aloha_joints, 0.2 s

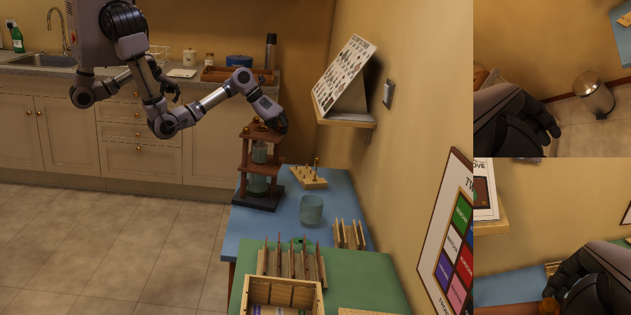R joints 13 0 105 -29 -85 77, 544 -354 306, 42 11 -90, 27 -96 1, 25, tips 12 30 123, 22 64 125, 5 75 127, -12 41 61, -27 38 55. L joints -20 2 139 0 -80 -1, 347 284 250, 3 5 -100, -100 2 -2, 31, tips 15 -24 125, 23 -70 125, 5 -69 125, -11 -40 66, -27 -37 59. Torso joints 630. Base. Camera -260 -1505 792, 44 80 -40, 88 -46 5
[-0.348, 0.043, 2.418, -0.006, -1.400, -0.009, 0.32, 0.015, -0.024, 0.125, 0.023, -0.070, 0.125, 0.005, -0.069, 0.125, -0.011, -0.040, 0.066, -0.027, -0.037, 0.059, 0.231, 0.003, 1.840, -0.512, -1.475, 1.343, 0.26, 0.012, 0.030, 0.123, 0.022, 0.064, 0.125, 0.005, 0.075, 0.127, -0.012, 0.041, 0.061, -0.027, 0.038, 0.055, 0.630, 0.000, 0.000, 0.000]

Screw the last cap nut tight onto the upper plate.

[-0.353, 0.045, 2.420, -0.005, -1.399, -0.008, 0.32, 0.015, -0.024, 0.125, 0.023, -0.069, 0.125, 0.005, -0.069, 0.125, -0.012, -0.041, 0.065, -0.027, -0.037, 0.058, 0.263, -0.049, 1.776, -0.649, -1.524, 1.474, 0.11, 0.018, 0.045, 0.119, 0.021, 0.057, 0.124, 0.005, 0.060, 0.122, -0.011, 0.041, 0.061, -0.027, 0.038, 0.055, 0.630, 0.000, 0.000, -0.001]
